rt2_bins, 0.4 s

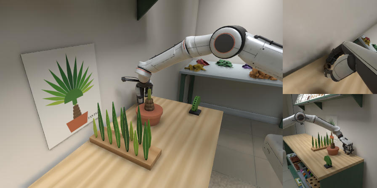R 751 -448 828, 0 0 -100, 27 -96 0, 30, tips 21 40 176, 34 92 178, 9 92 178, -14 57 94, -30 55 85. Base. Camera 490 480 1315, 24 -88 -40, -96 -26 -1

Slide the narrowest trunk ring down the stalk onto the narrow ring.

0 128 128 125 128 128 128 233 129 137 126 127 122 126 128 124 126 128 128 125 128 129 125 128 128 128
